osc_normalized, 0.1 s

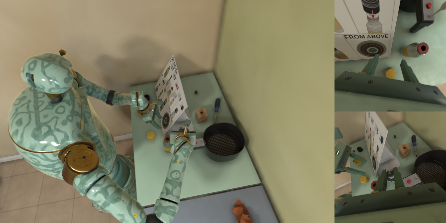R 493 -171 229, 38 67 -64, 87 -49 1, 19. L 417 -15 136, 33 -28 -90, -54 -84 6, 60. Base. Camera 276 -597 1071, 19 55 -82, 90 -42 -8

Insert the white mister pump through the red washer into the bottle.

[-0.068, 0.035, -0.002, 0.000, 0.000, 0.000, 0.75, 0.000, 0.000, 0.000, 0.000, 0.000, 0.000, -0.09, 0.000, 0.000, 0.000]
